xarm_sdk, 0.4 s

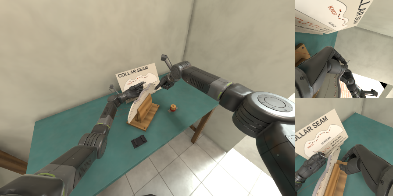R 674 107 191, -11 65 -75, 93 -19 -30, 1, tips 15 35 124, 16 58 125, 6 44 74, -10 41 66, -22 39 60. L 698 212 194, 20 -75 64, -84 21 50, 0, tips 15 -40 125, 17 -53 126, 6 -44 70, -10 -41 63, -22 -39 57. Base. Head 14 35. Camera 124 23 577, 73 20 -65, 25 -97 -2
right.set_servo_cartesian([673.9, 106.8, 191.5, -158.1, -35.9, 65.3])
right.set_gripper_position(12)
right.move_thumb(15.0, 34.8, 124.1)
right.move_index(15.9, 58.4, 125.3)
right.move_middle(6.5, 43.9, 74.0)
right.move_ring(-9.6, 40.6, 65.7)
right.move_little(-21.5, 39.2, 59.5)
left.set_servo_cartesian([697.8, 212.3, 194.1, 38.4, -35.8, 51.3])
left.set_gripper_position(0)
left.move_thumb(15.3, -40.2, 124.8)
left.move_index(16.6, -53.4, 126.1)
left.move_middle(6.0, -43.9, 70.5)
left.move_ring(-10.2, -41.0, 62.5)
left.move_little(-21.7, -39.2, 56.5)
base.move(0.0, 0.0, 0.0)
head.move(14.3, 35.4)

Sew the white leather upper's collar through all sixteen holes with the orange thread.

right.set_servo_cartesian([673.8, 106.8, 191.4, -158.1, -35.9, 65.3])
right.set_gripper_position(15)
right.move_thumb(15.0, 35.0, 124.3)
right.move_index(15.7, 58.0, 125.3)
right.move_middle(5.7, 43.9, 73.7)
right.move_ring(-9.7, 40.6, 65.8)
right.move_little(-21.3, 39.2, 59.6)
left.set_servo_cartesian([696.1, 204.0, 192.8, 37.6, -35.2, 51.6])
left.move_thumb(15.8, -44.3, 123.7)
left.move_index(16.5, -49.1, 124.3)
left.move_middle(6.0, -44.0, 70.4)
left.move_ring(-10.2, -41.1, 62.4)
left.move_little(-21.4, -39.2, 56.4)
base.move(-0.1, -0.1, 0.0)
